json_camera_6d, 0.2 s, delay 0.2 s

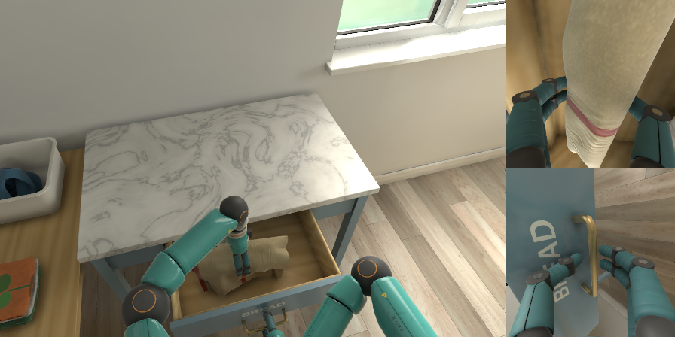R 41 441 962, -19 -13 97, 17 97 16, 24, tips 0 -21 145, 12 20 147, -12 20 147. L -43 272 1019, 2 71 70, -27 -67 69, 64, tips 0 43 146, 12 -37 146, -12 -40 147. Base. Camera 1748, 0 -67 -75
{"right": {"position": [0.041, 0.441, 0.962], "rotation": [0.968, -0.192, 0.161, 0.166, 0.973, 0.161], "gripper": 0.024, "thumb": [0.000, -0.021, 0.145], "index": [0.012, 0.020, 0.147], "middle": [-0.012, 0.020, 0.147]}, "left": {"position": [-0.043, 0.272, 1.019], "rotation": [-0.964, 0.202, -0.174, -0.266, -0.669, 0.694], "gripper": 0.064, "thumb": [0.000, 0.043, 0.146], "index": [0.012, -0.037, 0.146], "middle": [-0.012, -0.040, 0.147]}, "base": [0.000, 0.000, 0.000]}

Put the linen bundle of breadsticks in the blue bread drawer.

{"right": {"position": [0.041, 0.440, 0.962], "rotation": [0.968, -0.192, 0.161, 0.166, 0.973, 0.161], "gripper": 0.025, "thumb": [0.000, -0.021, 0.146], "index": [0.012, 0.020, 0.147], "middle": [-0.012, 0.020, 0.147]}, "left": {"position": [-0.036, 0.316, 1.030], "rotation": [-0.964, 0.203, -0.173, -0.262, -0.602, 0.754], "gripper": 0.049, "thumb": [0.000, 0.031, 0.145], "index": [0.012, -0.028, 0.145], "middle": [-0.012, -0.029, 0.146]}, "base": [0.000, 0.000, 0.000]}
